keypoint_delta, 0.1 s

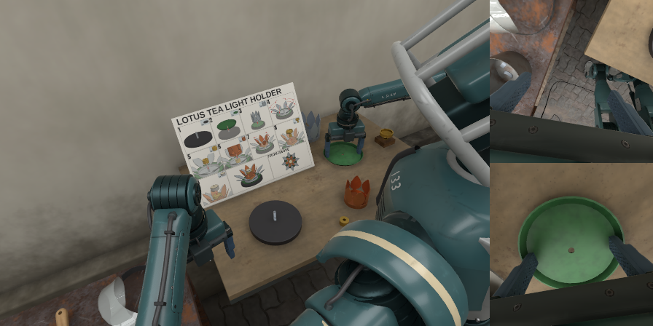R 281 696 845, 0 100 0, 100 0 3, 103. L -140 521 310, 0 100 -1, 83 0 56, 110. Base. Camera 1571, -7 64 76, 99 11 0

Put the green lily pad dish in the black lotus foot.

R500491499491499500506501502 L500500500 B500500500
